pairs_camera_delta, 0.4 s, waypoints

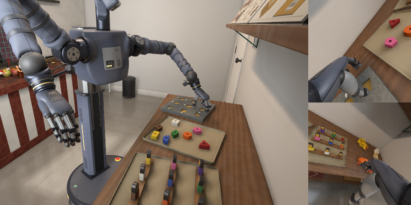R -274 92 609, -5 92 39, 78 28 -56, 96, tips 15 -12 123, 21 106 124, 4 106 125, -13 107 122, -28 104 102. L 303 43 1294, -5 92 38, -75 -29 59, 70, tips 15 -4 125, 24 -89 126, 6 -89 126, -10 -40 66, -22 -39 59. Base. Camera 597, 5 -92 -39

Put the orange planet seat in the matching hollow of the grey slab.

R: position x=+0 y=+0 z=+0 | L: position x=-63 y=+49 z=-119 rotation rx=-0.3 ry=+6.3 rz=+2.8 grip=+1 thumb thumb_x=+0 thumb_y=+0 thumb_z=+0 index index_x=+0 index_y=+0 index_z=+0 middle middle_x=+0 middle_y=+0 middle_z=+0 ring ring_x=+0 ring_y=+0 ring_z=+0 little little_x=+0 little_y=+0 little_z=+0 | base forward=+0 left=+0 turn_left=+0.0
